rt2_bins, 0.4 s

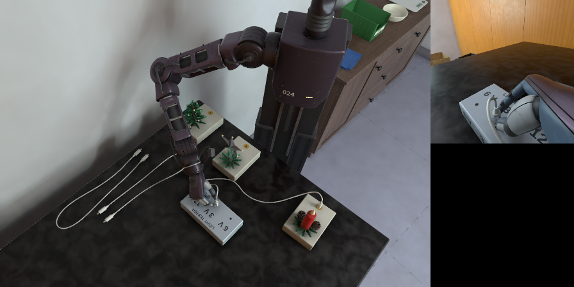R 409 -182 1071, 4 67 -74, 100 -1 5, 1, tips 13 30 105, 13 51 106, 6 37 57, -8 34 51, -18 34 46. Base. Camera 856 -52 2071, -55 -16 -82, -28 96 0

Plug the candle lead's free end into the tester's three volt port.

0 128 128 128 128 128 128 254 130 134 126 130 122 125 128 128 128 128 128 127 128 129 127 128 128 128
